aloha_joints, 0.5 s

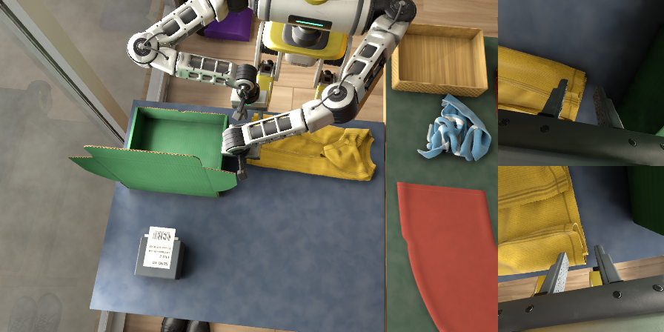R joints 79 48 -103 140 63 -75 92, 279 -120 36, 10 13 -99, 5 -99 -13, 40. L joints 89 -18 -111 52 -72 82 -110, 420 -113 36, -14 11 -98, 5 -99 -12, 40. Torso joints 380. Base. Camera 809 -20 1220, -29 -6 -96, -20 98 0
[1.553, -0.314, -1.945, 0.900, -1.256, 1.434, -1.920, 0.36, 1.383, 0.845, -1.803, 2.438, 1.093, -1.306, 1.610, 0.37, 0.380, 0.000, 0.000, 0.000]

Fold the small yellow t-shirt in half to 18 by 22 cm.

[1.519, -0.315, -1.965, 0.897, -1.273, 1.407, -1.918, 0.36, 1.338, 0.827, -1.827, 2.401, 1.034, -1.284, 1.609, 0.37, 0.380, 0.000, 0.000, 0.000]
